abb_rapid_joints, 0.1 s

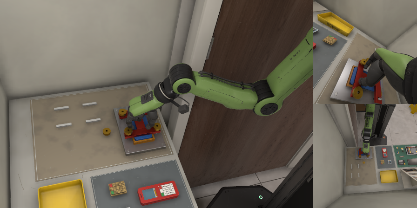R joints 15 0 97 -75 -1, 567 -151 881, 0 0 -100, 100 2 0, 22, tips 15 21 124, 14 71 125, 6 44 74, -10 40 66. Torso joints 773. Base. Camera 670 477 1706, -15 -65 -74, -99 10 11
MoveAbsJ [15.4,-0.5,96.8,-75.0,-1.0], vmax, fine, tool0;
g_MoveTo 21.5;
Set_thumb [14.6,20.7,124.2];
Set_index [14.3,70.8,124.9];
Set_middle [6.4,43.7,74.1];
Set_ring [-9.9,40.0,65.8];
Set_torso [773.0];
Set_base [0.0,0.0,0.0];

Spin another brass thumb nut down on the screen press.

MoveAbsJ [15.1,-2.3,96.9,-74.9,-3.6], vmax, fine, tool0;
g_MoveTo 20.6;
Set_thumb [14.6,20.9,124.1];
Set_index [14.9,68.9,124.7];
Set_middle [6.3,43.5,73.9];
Set_ring [-9.9,40.1,65.7];
